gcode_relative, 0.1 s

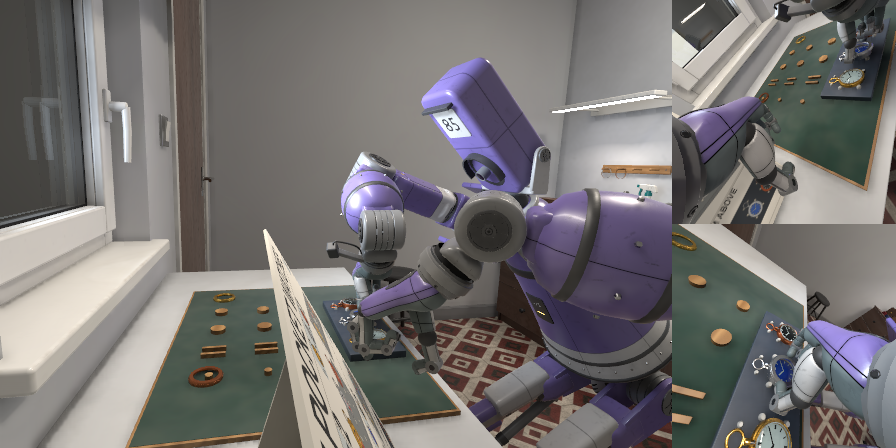R 457 2 812, 0 0 -100, -18 -98 0, 27, tips 17 18 107, 16 76 108, 7 45 63, -10 43 56. L 500 280 861, 0 1 -100, -77 64 0, 34, tips 15 -13 110, 15 -80 111, 6 -43 74, -10 -41 66. Base. Camera 675 717 1114, -21 -96 -15, -98 21 3

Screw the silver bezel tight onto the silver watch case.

T1 G91 G1 X0.0 Y0.0 Z0.0 A0.0 B-0.1 C-11.2 S12.4
